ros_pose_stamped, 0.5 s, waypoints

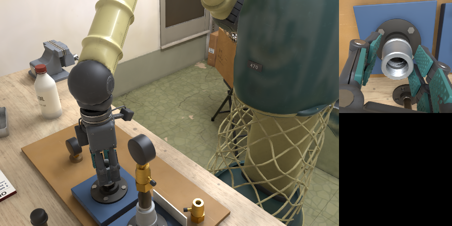R 842 36 106, -1 0 -100, 33 94 -1, 51. Base. Camera 1080 528 620, -55 -62 -56, -74 67 0
pose: {position: {x: 0.8415, y: 0.0364, z: 0.1061}, orientation: {x: -0.166, y: -0.986, z: 0.003, w: 0.004}}
gripper: {position: 0.0510}
base: {forward: 0.0000, left: 0.0000, turn_left: 0.000}

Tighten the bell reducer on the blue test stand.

pose: {position: {x: 0.8422, y: 0.0375, z: 0.1061}, orientation: {x: 0.397, y: -0.918, z: 0.001, w: 0.005}}
gripper: {position: 0.0505}
